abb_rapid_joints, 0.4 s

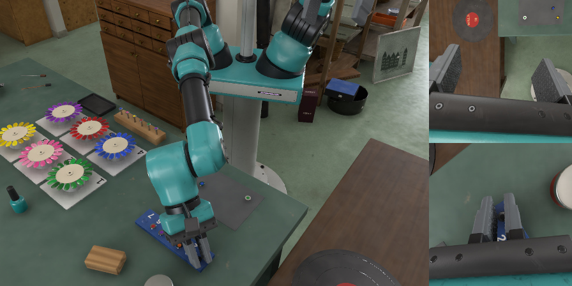R joints -18 84 24 -3 44 153, 921 73 31, 46 41 -79, 67 -74 0, 13. L joints -16 6 108 -31 37 172, 588 252 402, 59 -13 -80, -53 -81 -26, 94. Camera 1280 195 644, -74 -19 -65, -24 97 0
T_ROB_R: MoveAbsJ [-18.4,83.9,23.6,-2.8,44.5,153.0], vmax, fine, tool0;
T_ROB_R: g_MoveTo 13.2;
T_ROB_L: MoveAbsJ [-16.0,5.8,108.1,-31.3,36.7,172.2], vmax, fine, tool0;
T_ROB_L: g_MoveTo 94.0;

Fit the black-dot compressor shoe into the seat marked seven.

T_ROB_R: MoveAbsJ [-18.3,80.8,28.4,-2.8,42.7,153.0], vmax, fine, tool0;
T_ROB_R: g_MoveTo 11.2;
